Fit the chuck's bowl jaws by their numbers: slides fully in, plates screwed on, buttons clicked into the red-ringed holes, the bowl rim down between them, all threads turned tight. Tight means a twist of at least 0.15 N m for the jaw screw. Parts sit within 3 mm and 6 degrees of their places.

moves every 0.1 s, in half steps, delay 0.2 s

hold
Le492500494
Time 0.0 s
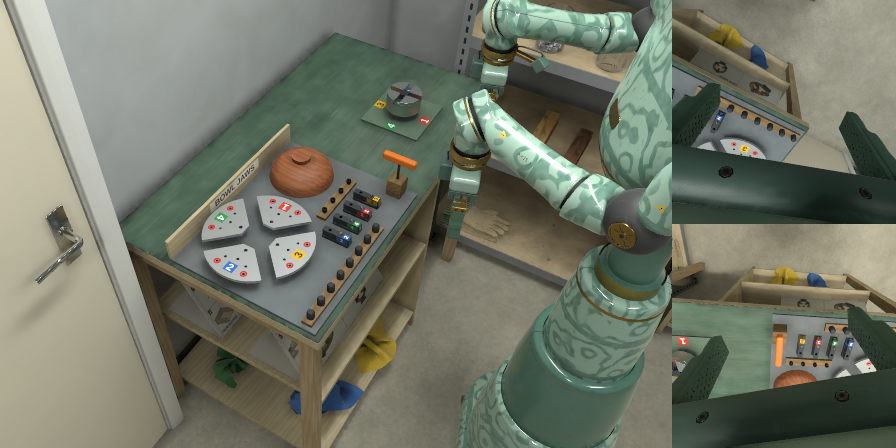C548 R585713523500600500476500403110e656665525 L561719453500600500478500403110e609665399

Le479498484
Le473496476
hold
L502500499
hold
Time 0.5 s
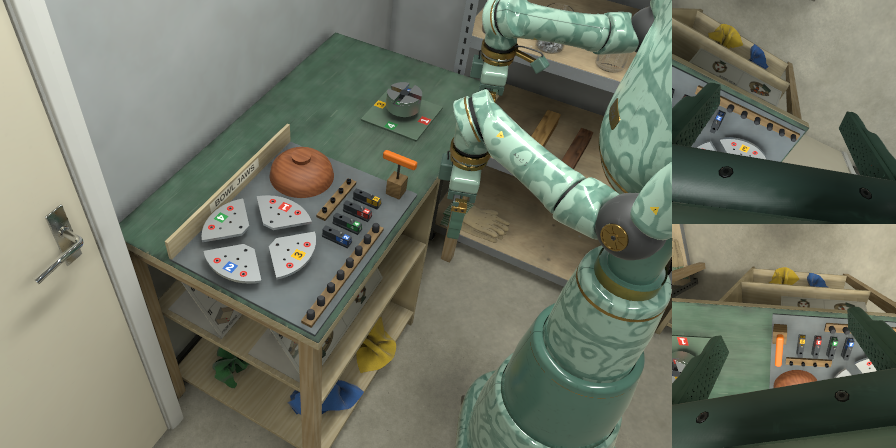C548 R584714524500600500476500403110e656666525 L561719453500600500478500403110e606665397

hold
hold
hold
B501500499
B504500496
B508501492
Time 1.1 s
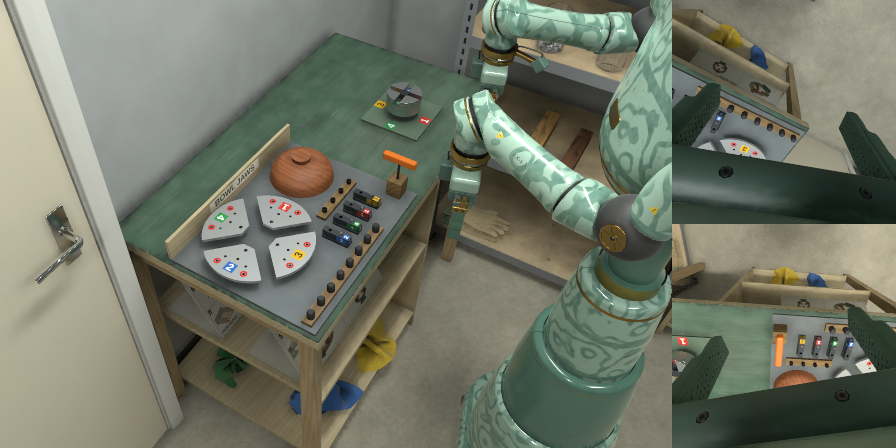C548 R584714524500600500476500403110e656666525 L561719453500600500478500403110e605664396

B512501488
R497500500 B516501484
B520501481
B523502478
B526502475
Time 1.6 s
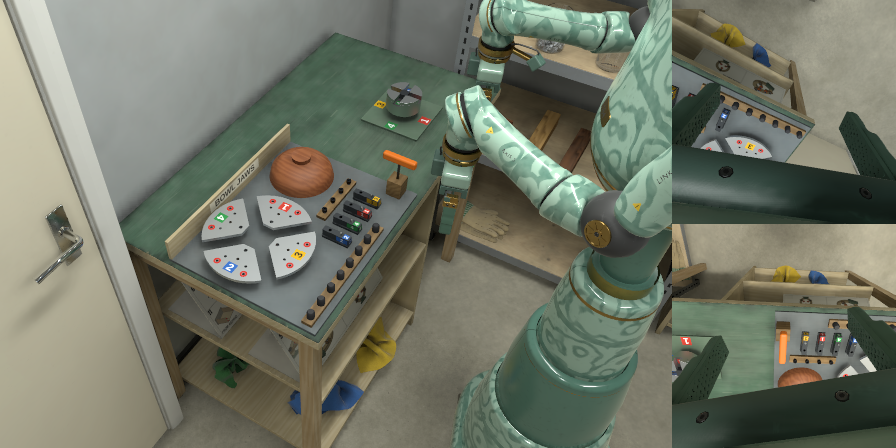C548 R583713526500600500473500404110e655666526 L557719457500600500474500403110e599664398

B528502473
B530501471
B532501469
B534502467
B534502467
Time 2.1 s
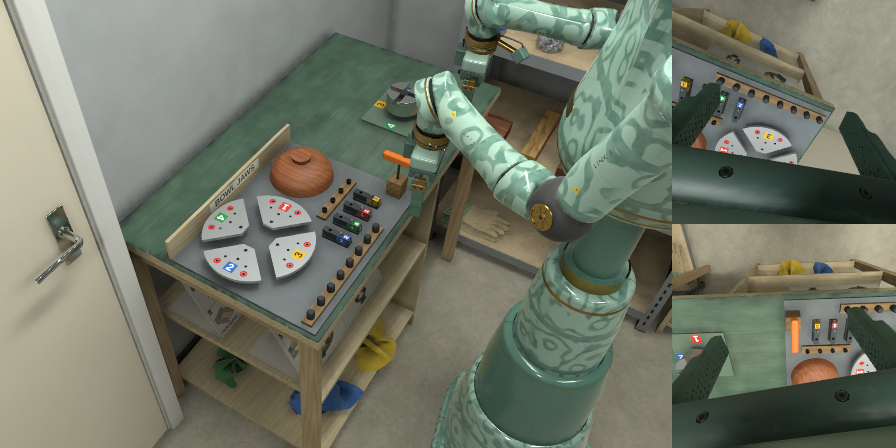C548 R577713535500600500464500407110e647666528 L544719469500600500465500406110e578664408

B534502467
B533502468
B533502468
B531501469
B530501471
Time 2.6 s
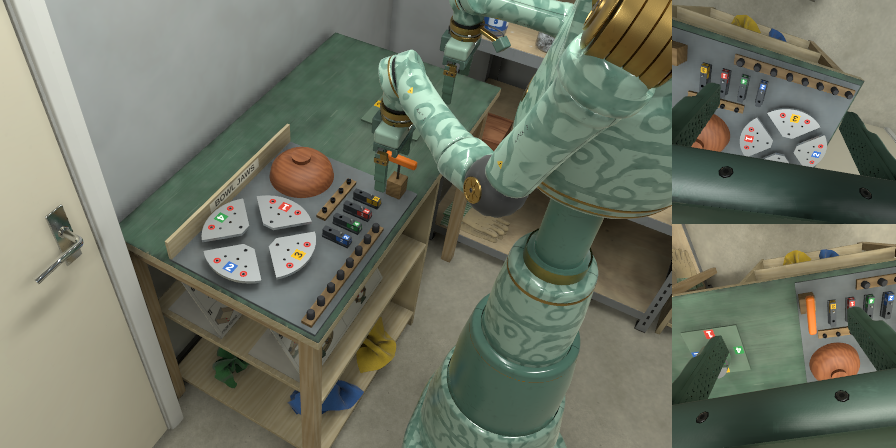C548 R571713546500600500454500411110e642666530 L532719483500600500455500411110e561664417

B528502474
B525502476
L500498497 B522502479
B518501482
B515501485
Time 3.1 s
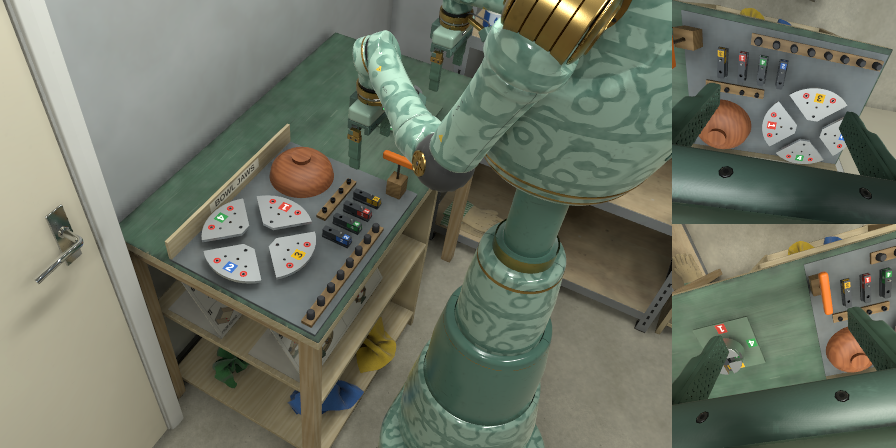C548 R567714556500600500445500417110e636666533 L522719498500600500446500416110e544664429

B511501489
B507501493
hold
hold
hold
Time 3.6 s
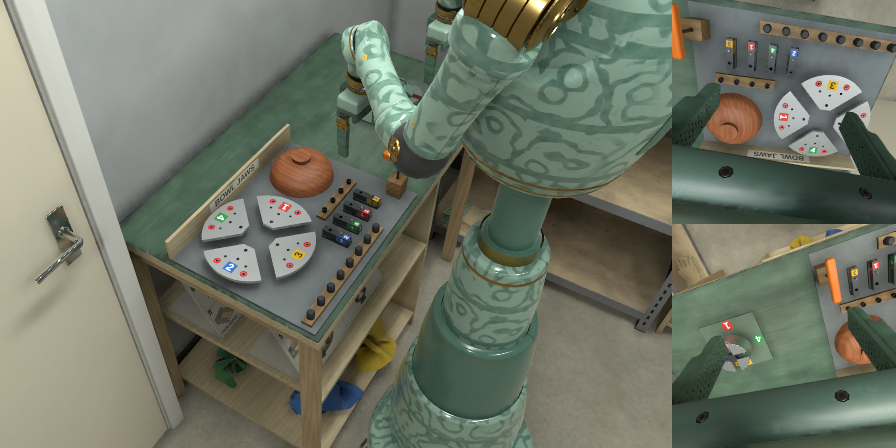C548 R566714561500600500441500419110e633666535 L518719505500600500442500419110e537664435

hold
hold
hold
hold
hold
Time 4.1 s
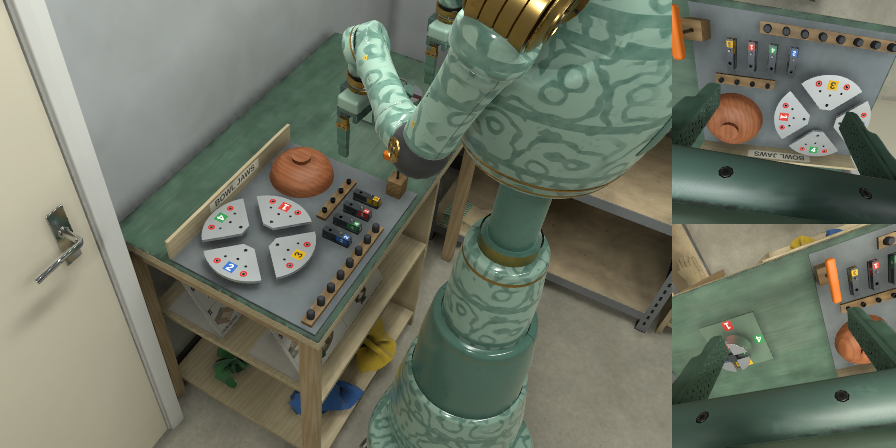C548 R566713561500600500441500419110e633666535 L518719505500600500442500419110e537664435

hold
R500506500 L500506500
R500516500e502516506 L500516500e500516500
R500530500e504530507 L500530500e500534500
R502542499e504542507 L502542499e500544500
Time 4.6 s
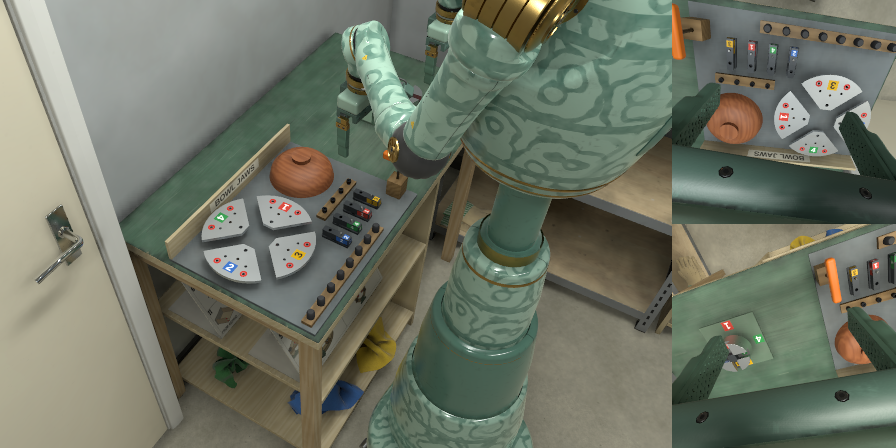C548 R566714561500600500441500419110e633666535 L518719505500600500442500419110e537664435

R500550500e504540507 L500550500e500544500
R500554500e504540507 L500552500e499544498
R500548500e504540507 L500548500e500544500
R500542500e502540506 L499544498e500544500
R500540500e502540506 L500542500e500542500
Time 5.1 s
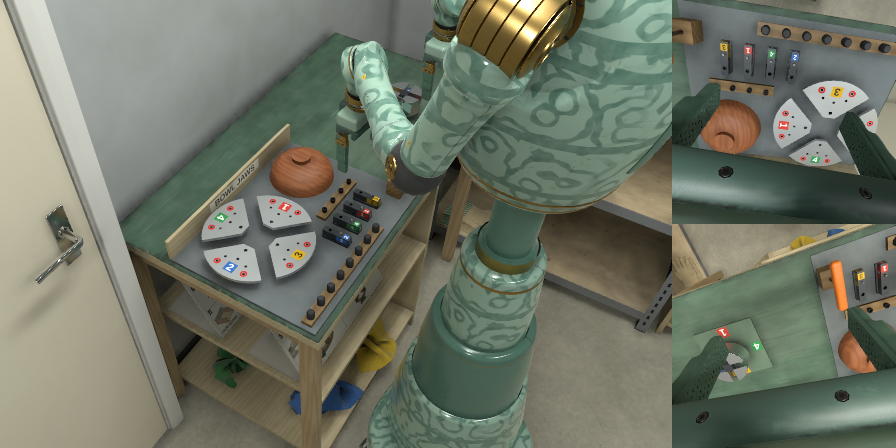C548 R566727561500600500441500419110e634677537 L518732505500600500442500419110e536677435

R502538499e502540506 L502538499e500542500
R502540499e502540506 L502538499e500542500
R500542500e502540506 L500540500e500542500
R500542500e502540506 L500542500e500542500
R500542500e502540506 L500542500e500542500
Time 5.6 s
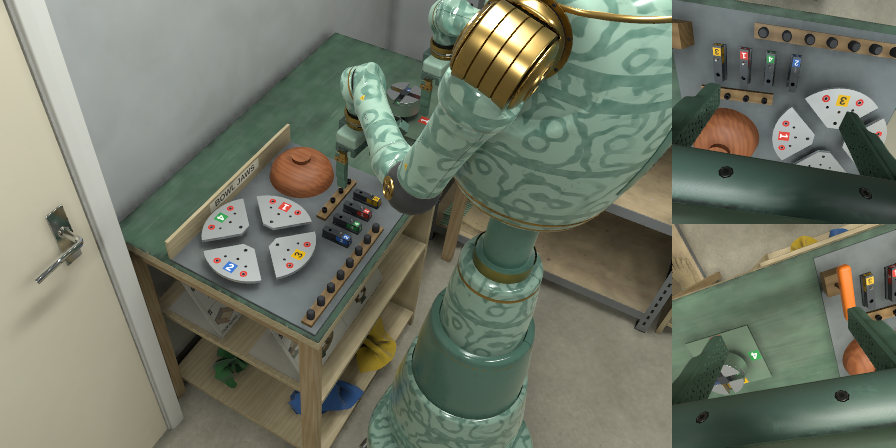C548 R566737561500600500441500419110e635687539 L518743505500600500442500419110e536688435

R502542499e504540507 L500542500e500542500
R502542499e503540510 L500542500e500544500
R500540500e505540512 L500542500e500544500
R500536500e504538515 L500536500e500544500
R500526500e504532517 L500526500e502540499
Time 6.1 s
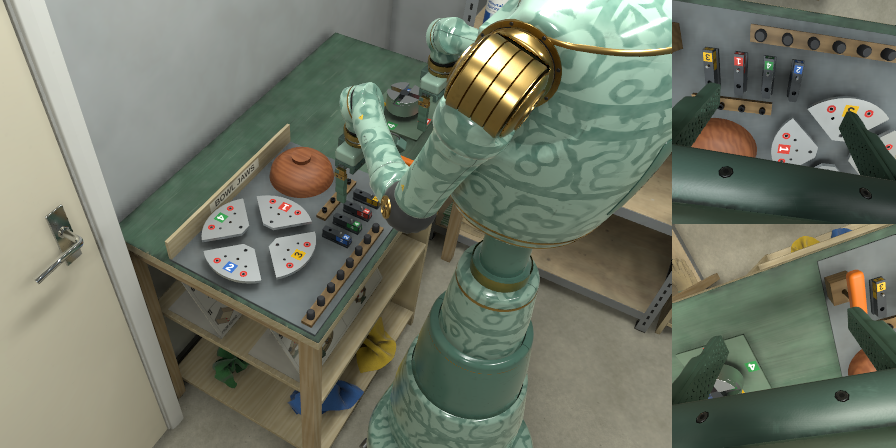C548 R566748561500600500441500419110e636696540 L518753505500600500442500419110e536697435

Re503516516 Le503524500
R500502500 L502502499
hold
hold
hold
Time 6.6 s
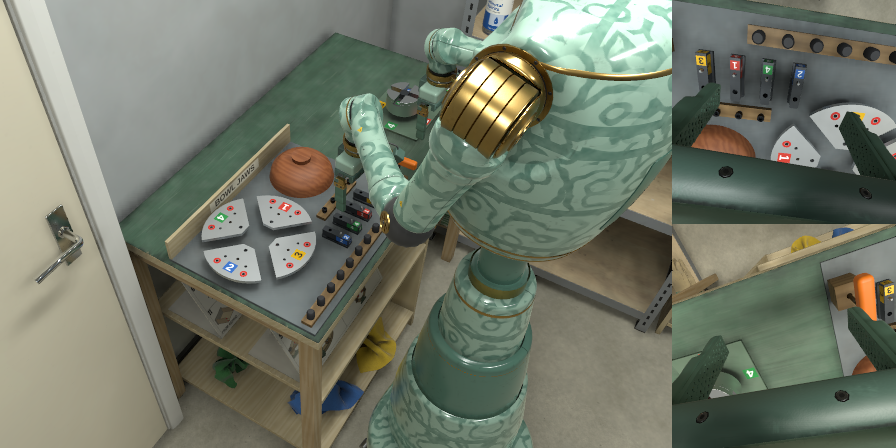C548 R566753561500600500441500419110e636702544 L518758505500600500442500419110e537704435

hold
Re508484532
Re513464569
Re511450586
Re505444584
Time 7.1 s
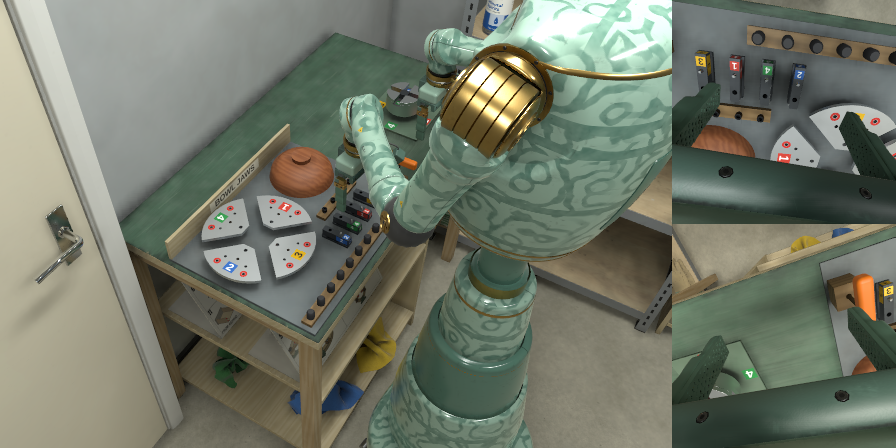C548 R566753561500600500441500419110e637701546 L518758505500600500442500419110e537704435

Re499442578
Re493442570
Re488442564
Re483444558
Re479446551
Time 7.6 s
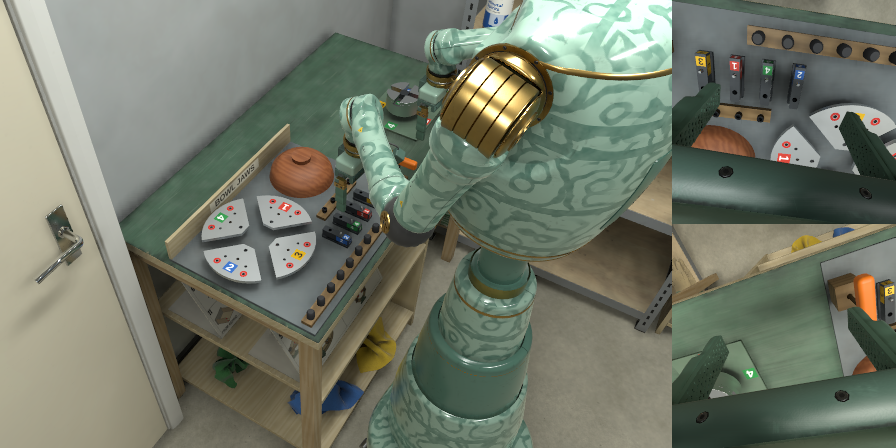C548 R566753561500600500441500419110e637687566 L518758505500600500442500419110e537704435

R503500500e477446545
Re473448540
Re472450536
R500498500e469452531
Re466452528
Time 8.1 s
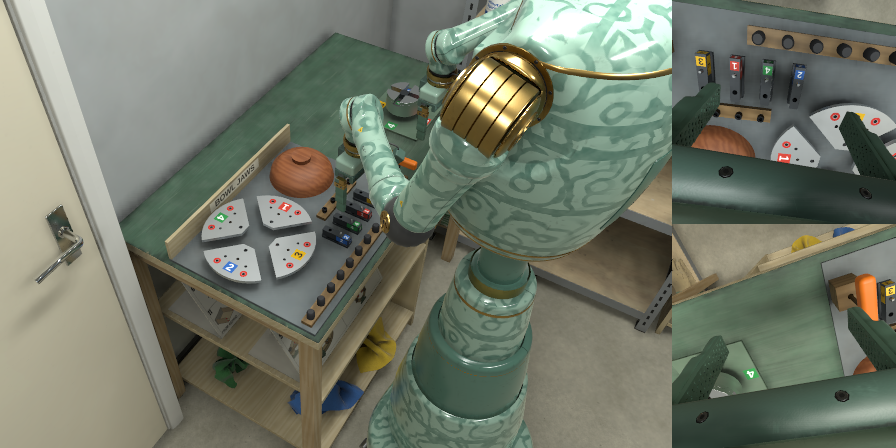C548 R566753561500600500441500419110e630671581 L518758505500600500442500419110e537704435

Re463452525
Re461452522
R503500500e458452519
Re456452516
Re453452512
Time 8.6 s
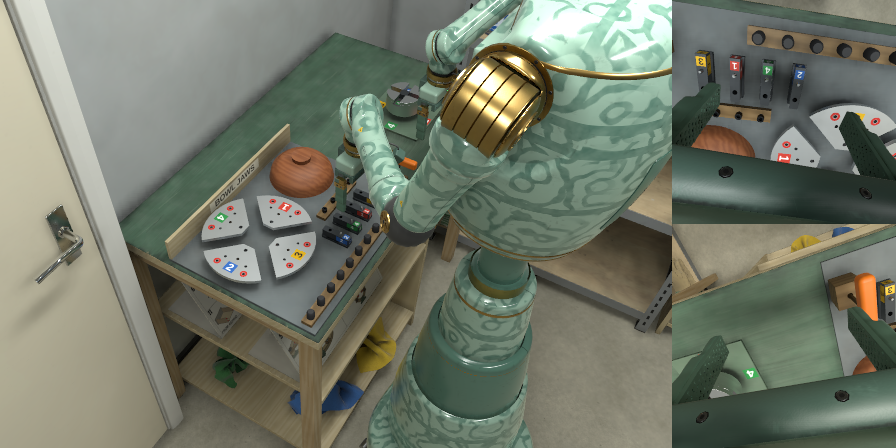C548 R566753561499600500441500419110e621658587 L518758505500600500442500419110e537704435

R500498500e448450509
R500498500502500499500e441450504
R501498502e454460501
Re476480499
hold
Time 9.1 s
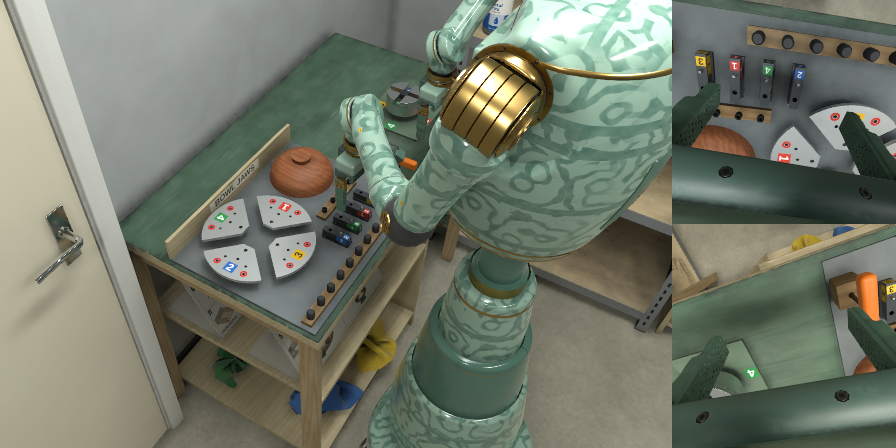C548 R566753561499600500441500419110e610648589 L518758505500600500442500419110e537704435

hold
hold
R492500491500500500496 L490500490
R480500482500500500485e491514495 L477500478
R462500466e481528490 L457500460
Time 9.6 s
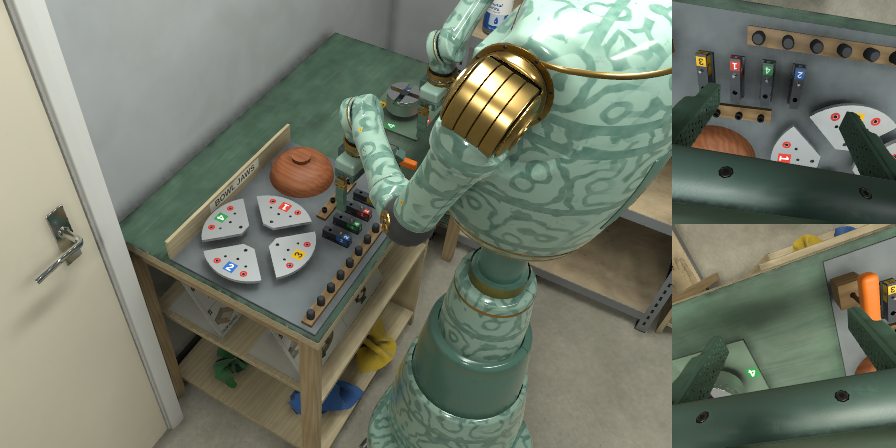C548 R566753561500600500441500419109e607645588 L518758505500600500442500419110e537704435

R447498451500500500485e468536483 L440500443
R432498439e446532475 L424500430
R424498433500500500484 L418500425
R419500430 L415500422
R419498430498500501485 L415500422
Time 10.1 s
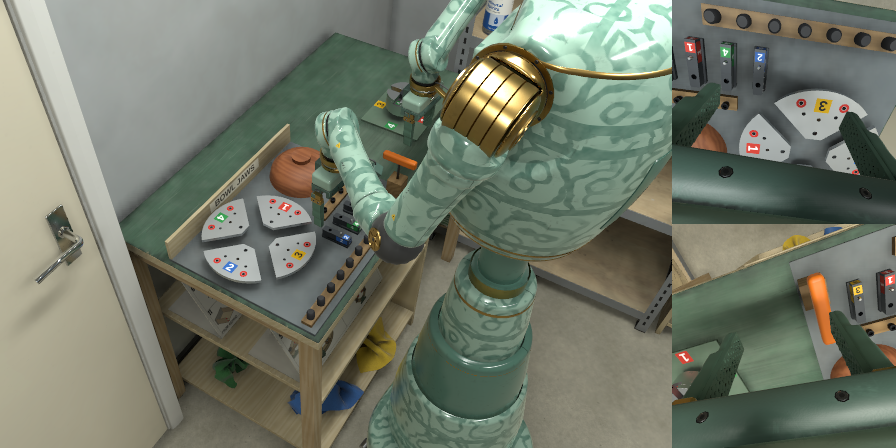C548 R552753548500600500441500419064e595653583 L502758490500600500442500419110e529704423

R422498430 L415500422
R423498431500498500489 L415500422
R428498438 L415500422
R436498444500500503496 L415500422
R456500459 L415500422
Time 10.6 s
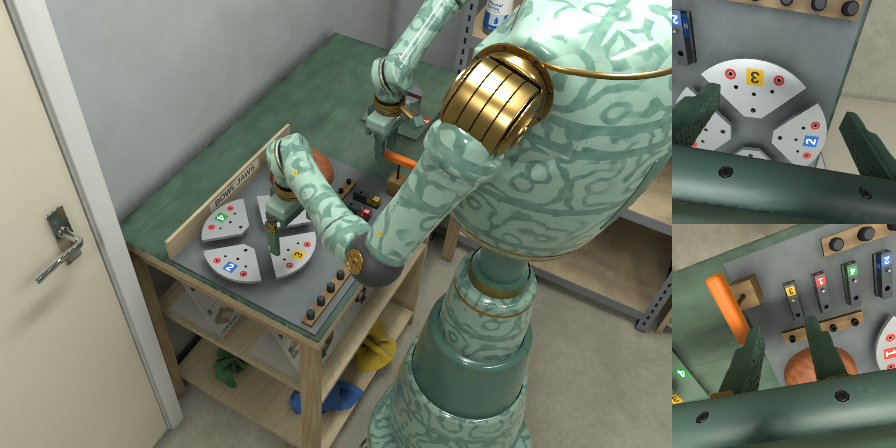C548 R531753530501600500441500419038e576657569 L480758469500600500442500419110e520701409

R474500475 L415498422
R488498489500500500500 L417498421
L418498422
L422498427
L430498436
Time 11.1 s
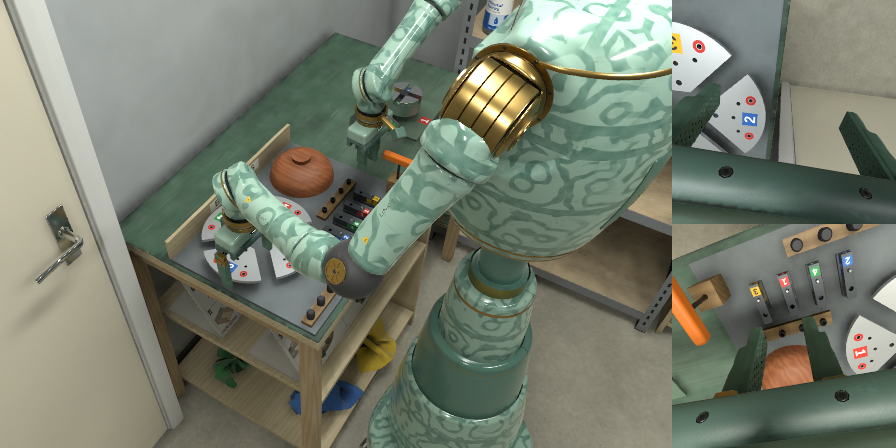C548 R525753524500600500441500419034e571659563 L458759449500600500442500419110e511694400

L448500452
L467498470
L486498486
hold
hold
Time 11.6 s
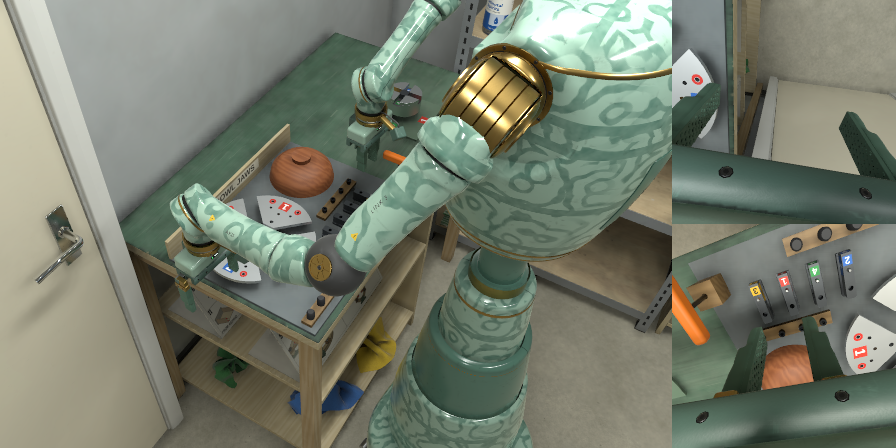C548 R525753524500600500441500419034e571659563 L446758438500600500442500419110e506690399

hold
hold
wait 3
Re497496503 Le500506497
L502498499
Re497502505 Le499514496
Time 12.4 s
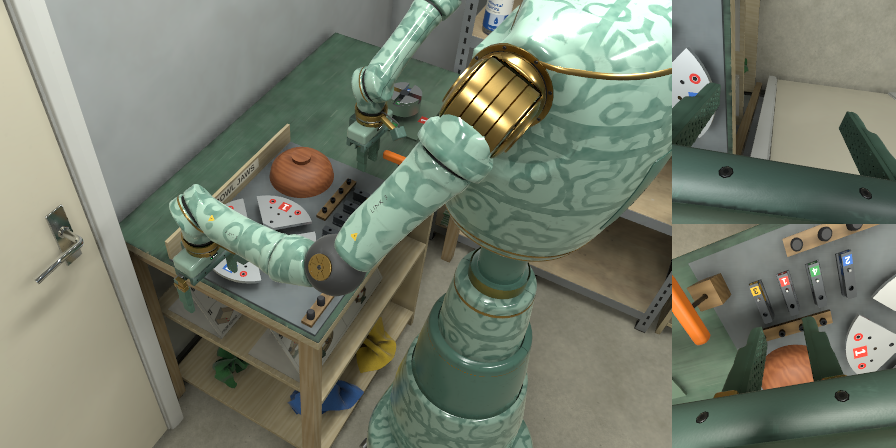C548 R525753524500600500441500419034e571658563 L446758438500600500442500419110e505690399

Re499504508 Le498516494
R501498502e499506508 Le498518494
Re499504508 Le498516494
Re499508508 Le495518494
Re499510508 Le495520494
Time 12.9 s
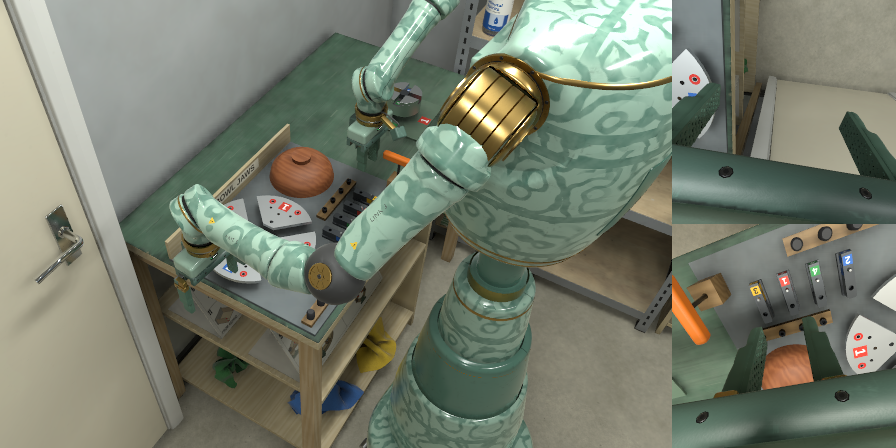C548 R525753524500600500441500419034e570659565 L446758438500600500441500419110e505693397

Re499508508 L500498500e494522492
Re498508510 Le494524492
Re498510510 Le494526492
Re498510510 Le494528492
Re498512510 Le491528492
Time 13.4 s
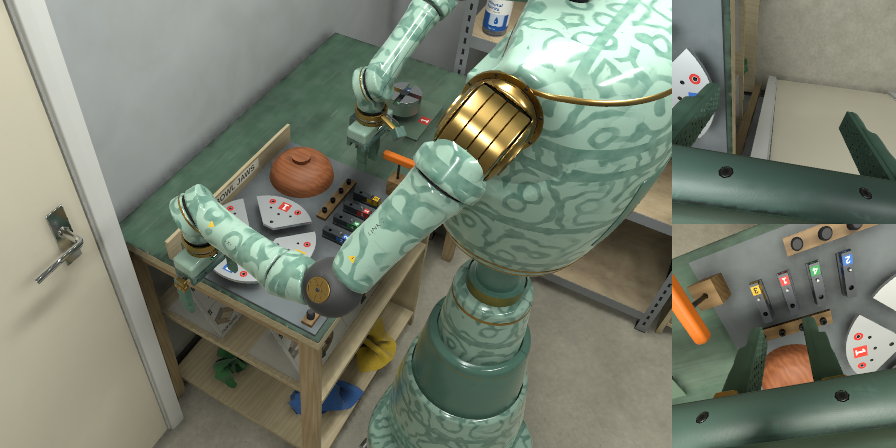C548 R525753524500600500441500419034e570662567 L446758438500600500441500419110e504700395

Re499512511 Le490530490
Re499512511 Le490530490
Re498512510 Le488530492
Re498512510 Le488528492
Re498512510 Le485526491
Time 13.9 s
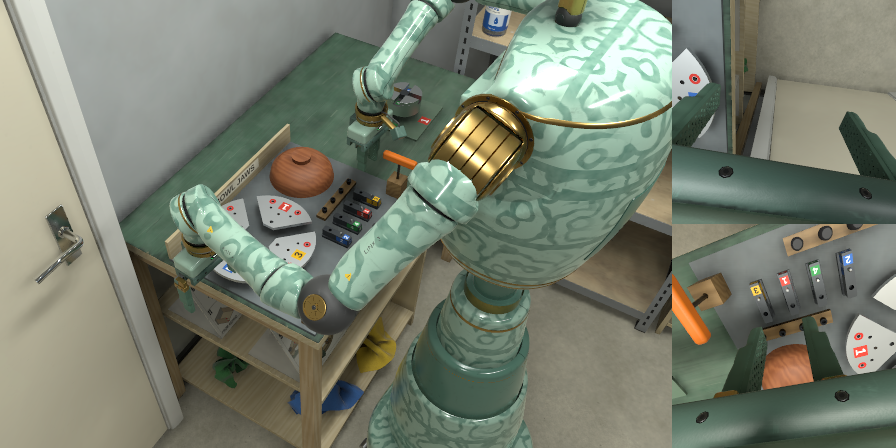C548 R525753524500600500441500419034e570664570 L446758438500600500442500419110e503706393

R500498500e498512510 Le484526490
Re498514510 Le484526490
Re499514508 Le482524491
Re499514508 Le482522491
Re498512507 L502498499499498498500e481520490
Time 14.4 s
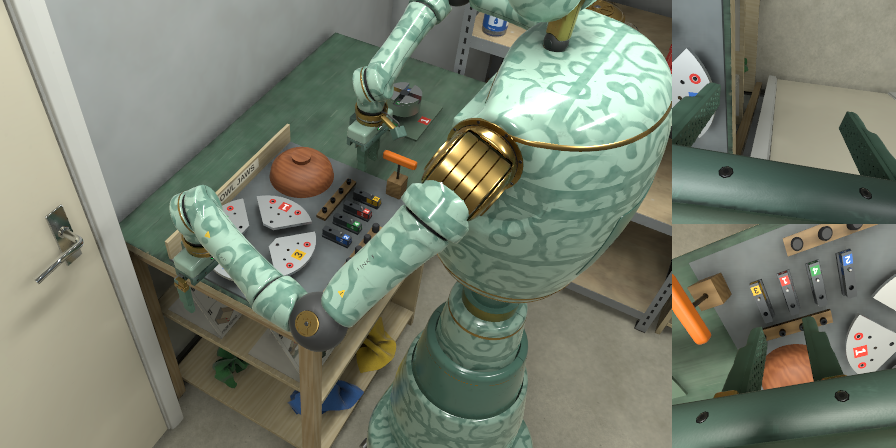C548 R525753524500600500441500419034e569667572 L446758438499600500441500419110e499713390

Re498512507 Le480518488
Re498514507 Le480518488
Re499514508 L500500500e480516488
Re498514507 Le480514488
Re498514507 Le481512487
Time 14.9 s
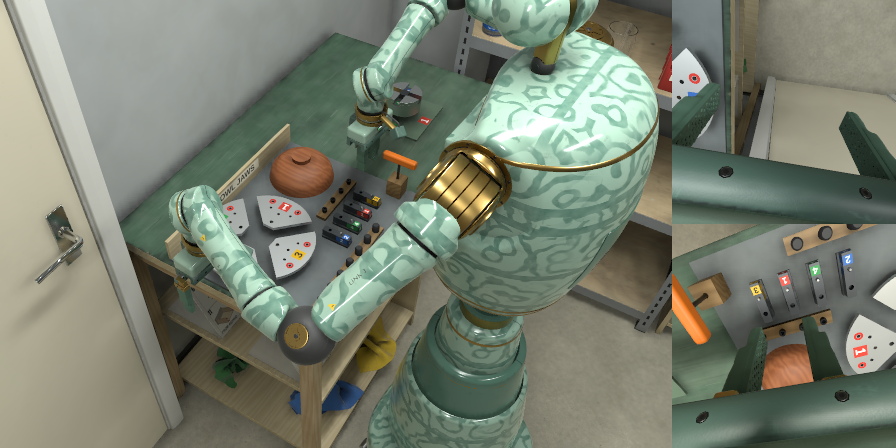C548 R525753524500600500441500419034e569671575 L446758438500600500442499418110e495719387

Re498514507 Le481512487
Re498512507 Le480512488
Re498514507 Le480512488
Re499514506 Le480510488
Re499514506 Le481510490
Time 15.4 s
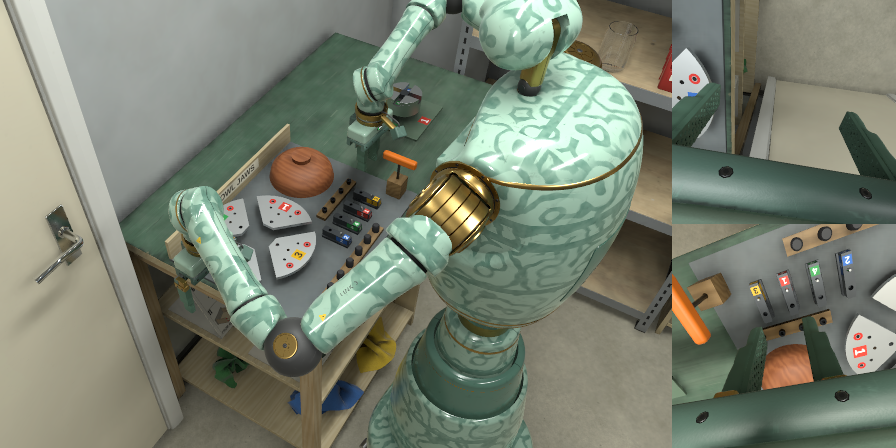C548 R525752524500600500441500419034e569675577 L446758438500600500442499419110e489723383

Re498514504 L502500499e482510491
Re498516504 Le484510490
Re498516504 Le484510493
Re498516504 Le484510493
R500500500e498516504 Le485510494
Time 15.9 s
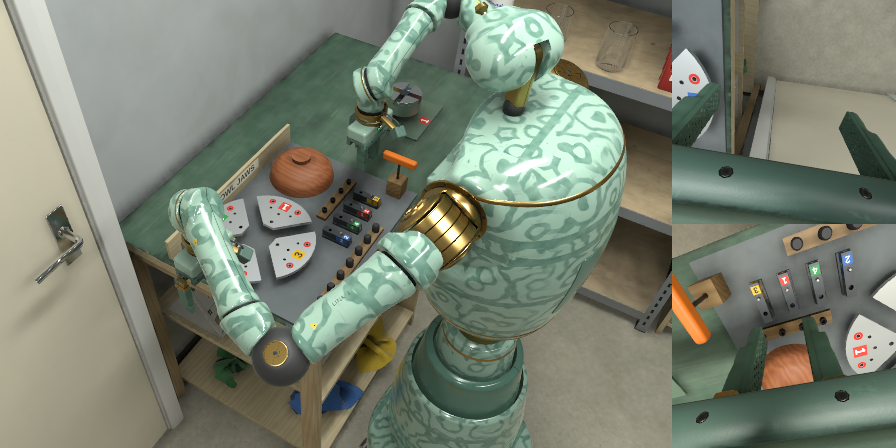C548 R525752524500600500441500419034e569678578 L446758438500600500442499419110e485725381

Re498516504 Le486510496
R500500500e500514503 Le486510496
Re500514503 Le487512497
Re500514503 Le490512498
Re500512503 L500500500e490508498
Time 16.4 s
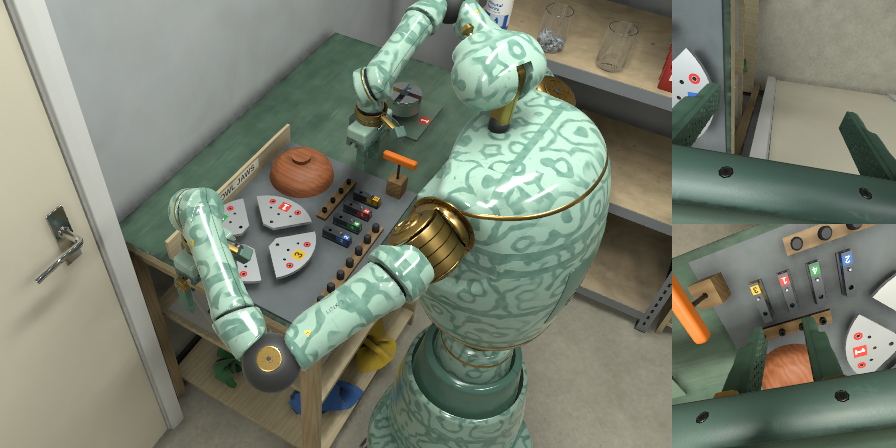C548 R525753524500600500442500419034e568683580 L446758438500600500442499419110e480728379

R502502499e500510503 Le492508499
Re498510501 Le494510499
Re498508501 Le494508499
Re500510503 L502502499e494508499
Re500510503 Le494508499
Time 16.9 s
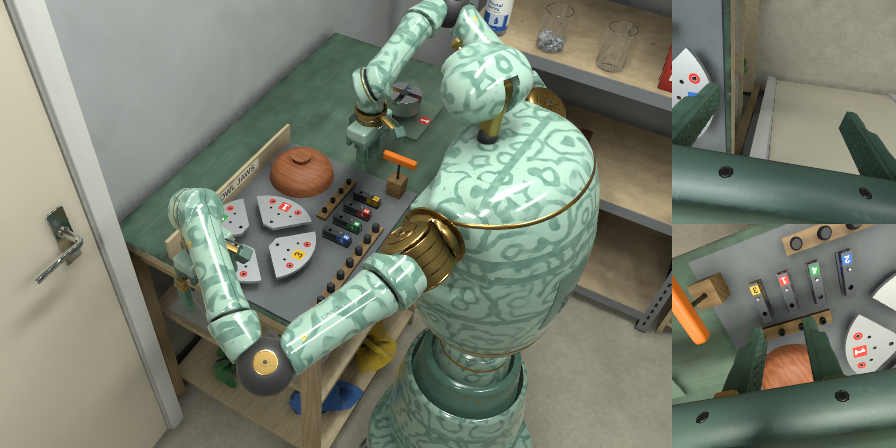C548 R524753524500600500441500419034e568685580 L446758438500600500442500419110e479730379

hold
Re500506500 Le496504501
hold
hold
R500500500
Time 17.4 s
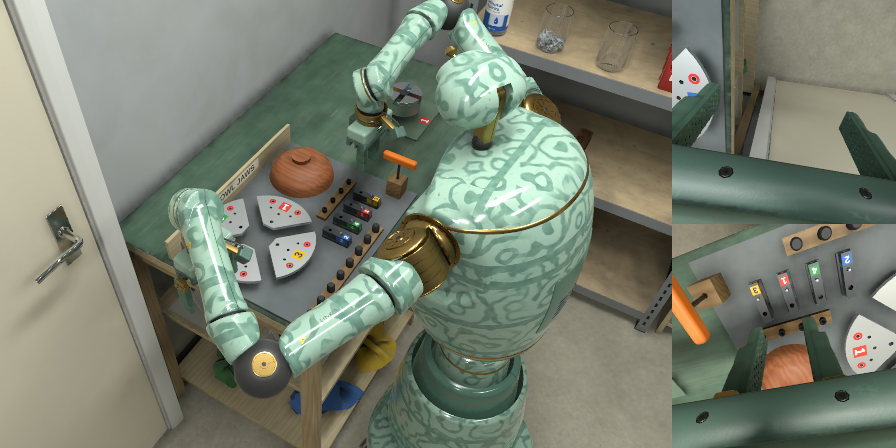C548 R525753524500600500442500419034e569686580 L446758438499600500442499419110e477731379

hold
hold
hold
R501510502
R503520500
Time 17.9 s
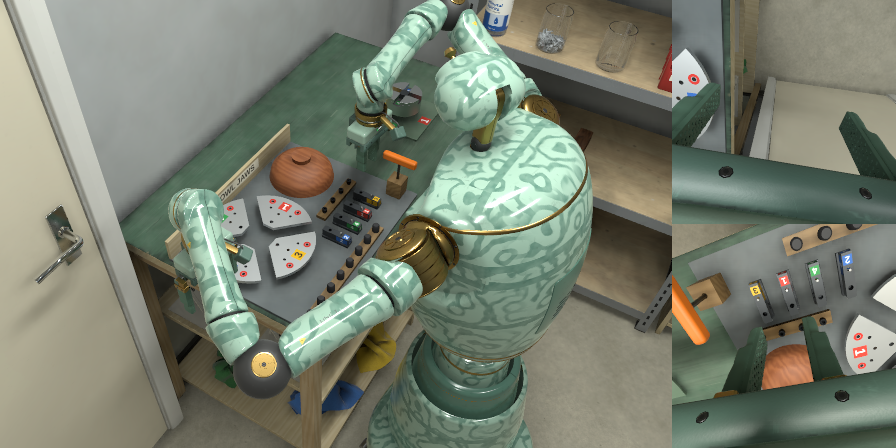C548 R525753524500600500442500419034e568687580 L446758438500600500442499419110e477731379

R502540499500498500500
R500558500500494500500
R500576503500492500500
R501586502500492500500
R503582500500494500500e479564509
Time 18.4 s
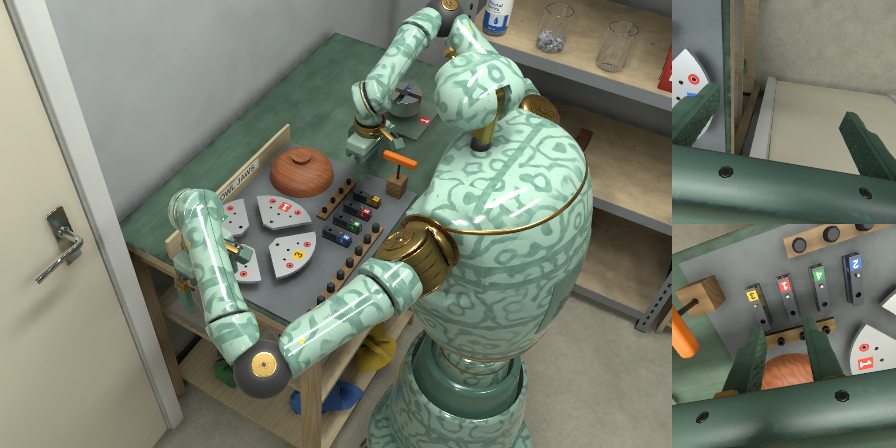C548 R525763524500600500444500417034e566691581 L446758438500600500442499419110e477731379

R502568499501494502500
R500548500
R500528500
R502512499
hold
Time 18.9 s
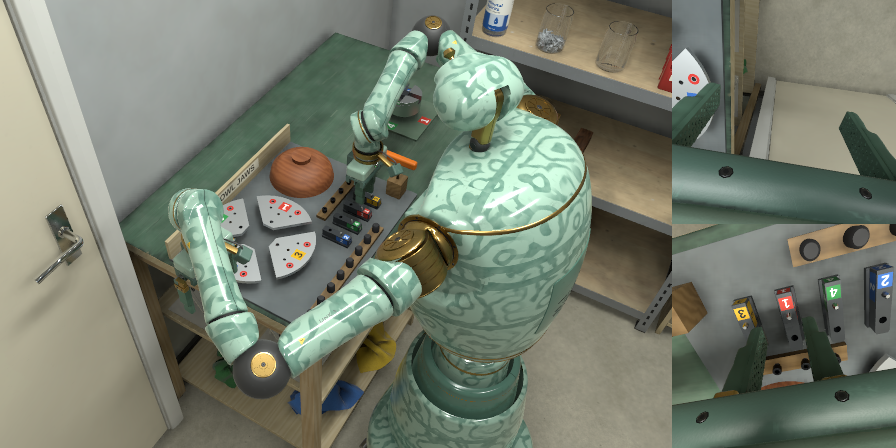C548 R525780524500600501448501415034e561705583 L446758438500600500442499419110e477732379

hold
R501500502500498500500
hold
hold
R500512497
R501526494497500500500
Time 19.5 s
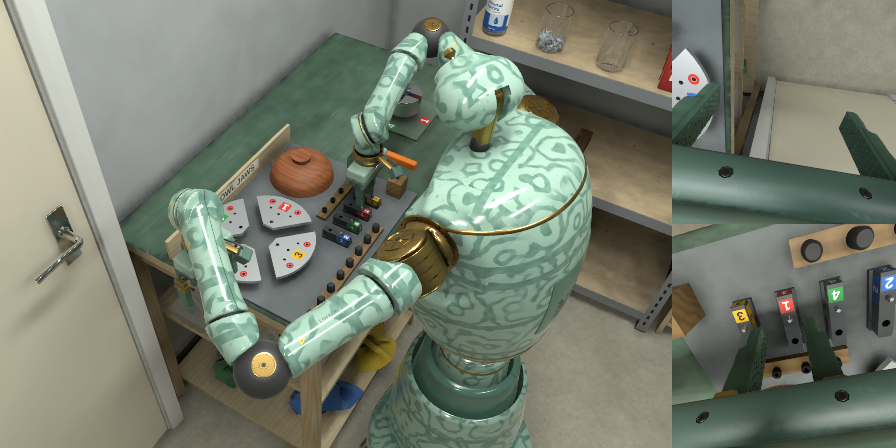C548 R525781525500600500448500414034e561706583 L446758438500600500442499419110e477732379

R499540493
R498546494
R499542496
R500532497
R502518499
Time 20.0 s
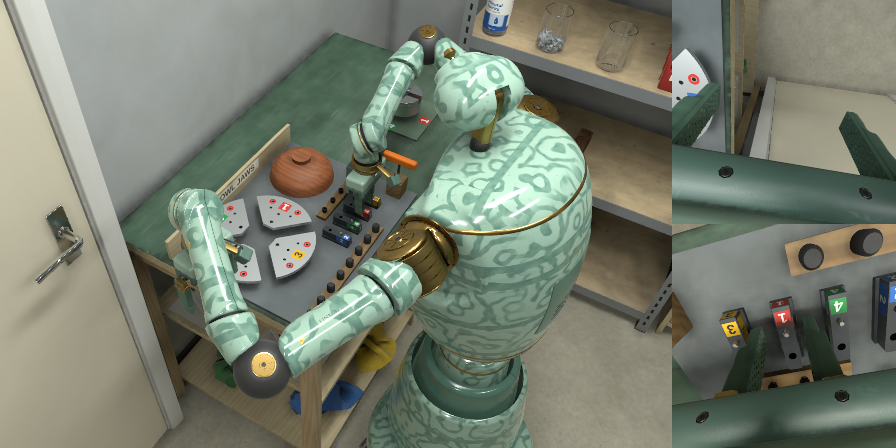C548 R524789523500600499448499414034e559712583 L446758438500600500442499419110e477732379

hold
hold
R502498499500500500466
hold
hold
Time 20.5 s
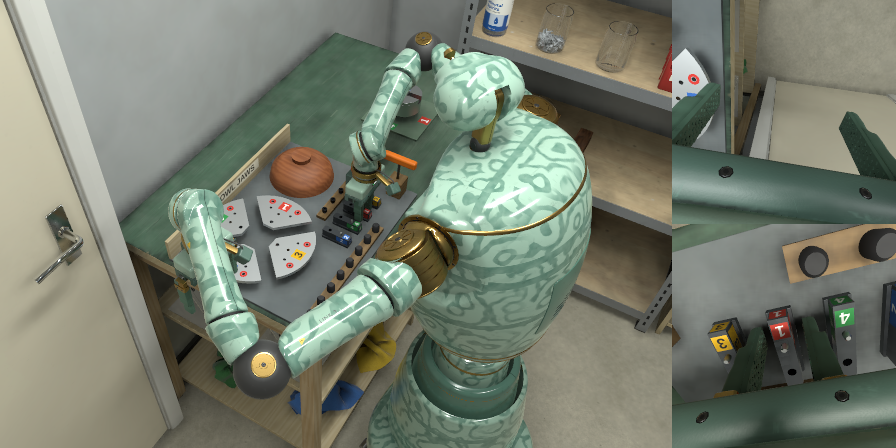C548 R524793523500600499448499414034e559715583 L446758438500600500442499419110e477732379

hold
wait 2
R500488500
R501472502
R502446506
R507424512
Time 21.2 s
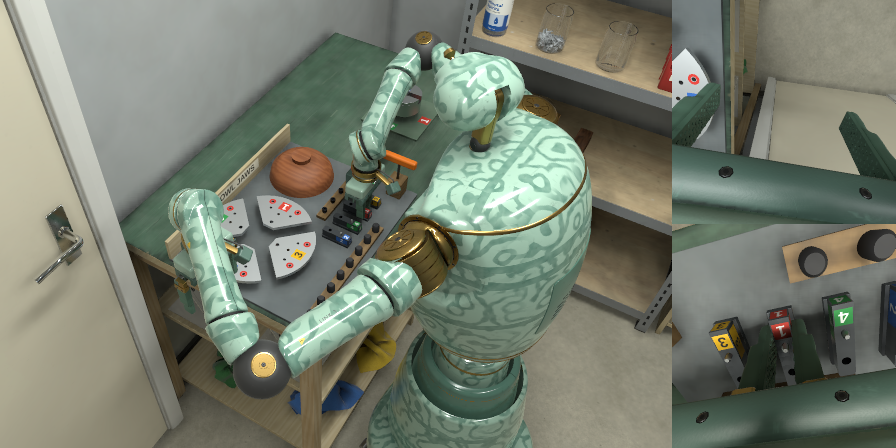C548 R524792523500600499448499414016e559715583 L446759438500600500442499419110e477732379

R515412531
R522408546e564446530
R529410557
R530412561
R533422569
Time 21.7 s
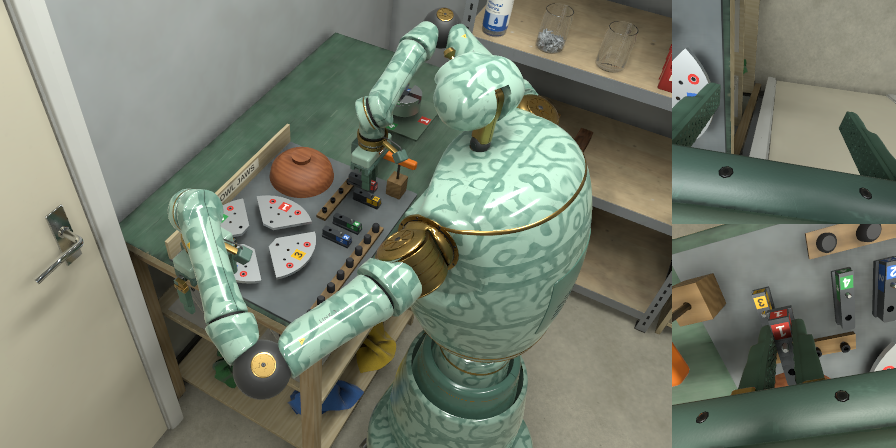C548 R528772530500600499448499414016e568702587 L446758438500600500442500419110e477731379

R538432578
R544446585
R546460591
R547476596
R547488598
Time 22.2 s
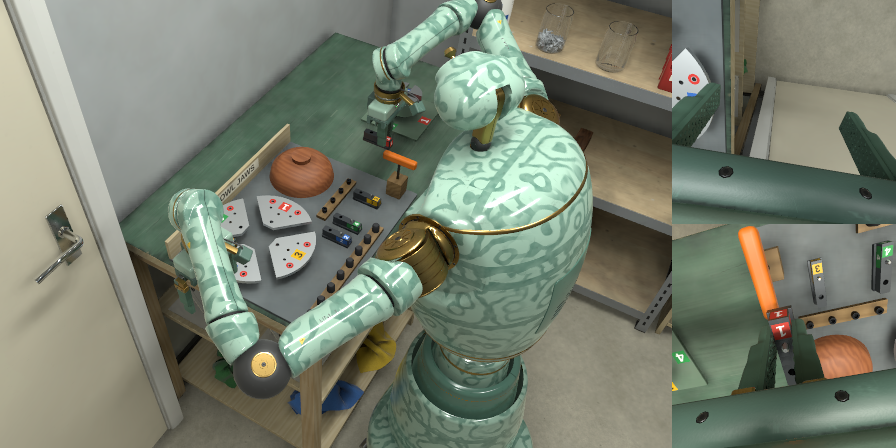C548 R537755550500600499448499414016e591694595 L446758438500600500442500419110e477731379

R548494600
R550498601
R551502600
R550506599
R547514598
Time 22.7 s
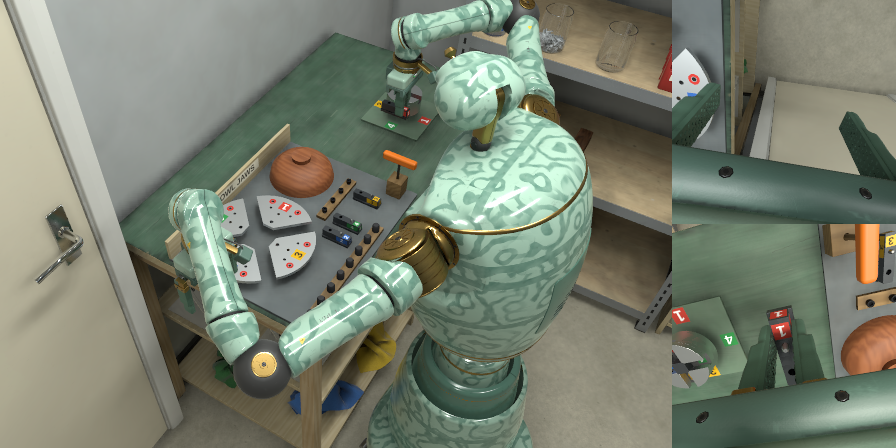C548 R549753575499600499448499414016e615701599 L446758438500600500442500419110e477731379

R547522598
R547530596502500499500
R546538591
R542542582
R536542572
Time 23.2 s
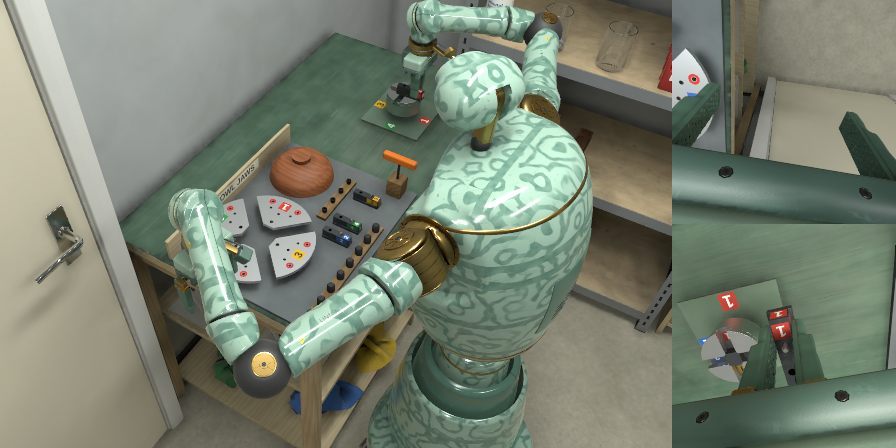C548 R562759602500600499449499414016e633712598 L446758438500600500442500419110e477731379

R528532552
R518520532
R510508515
hold
hold
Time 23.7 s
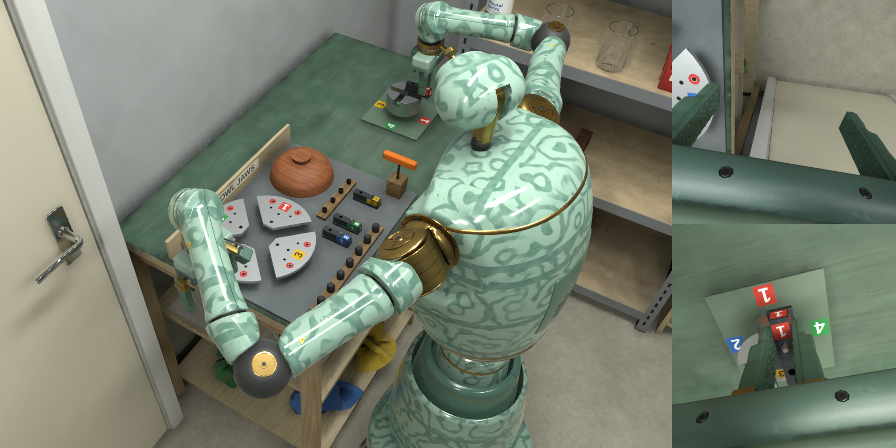C548 R567767614500600499448499414016e637716597 L446758438500600500442499419110e477731379

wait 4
R509502498
R522508498
R540520498
R554528500
R550536501
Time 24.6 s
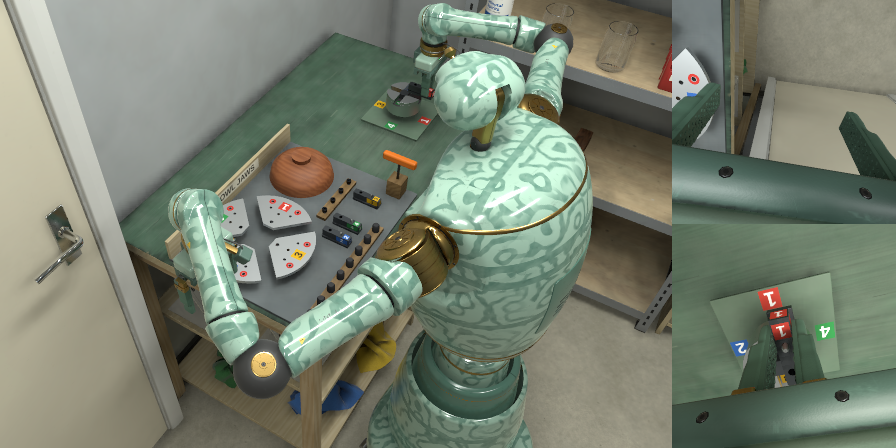C548 R570768614500600500448500414016e639717596 L446759438500600500442499419110e477731379

R534540500
R516536500
R504526499
R502512499
hold
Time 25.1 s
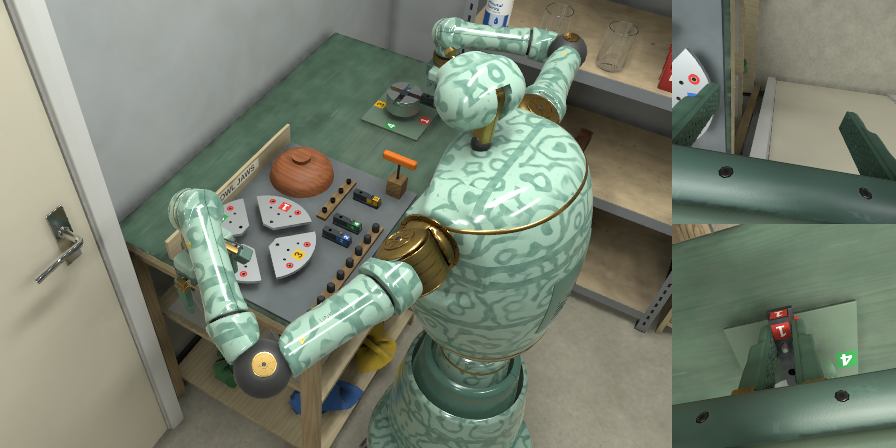C548 R579778614500600500448500414016e648721593 L446758438500600500442499419110e477731379

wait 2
R500498500
hold
R496498501
R493498504
R489498506
R489498506
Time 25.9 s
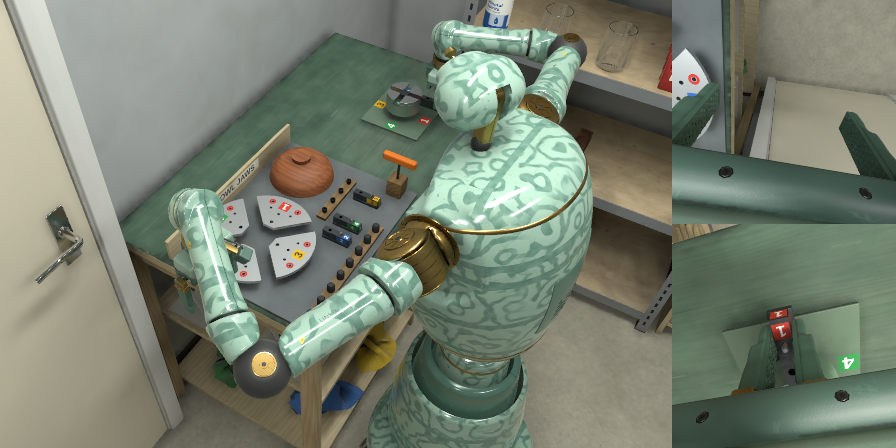C548 R578779615500600500448500414016e647721593 L446758438500600500442499419110e477731379

R489498506
R489498506
R491498505
R491498505
R491498505
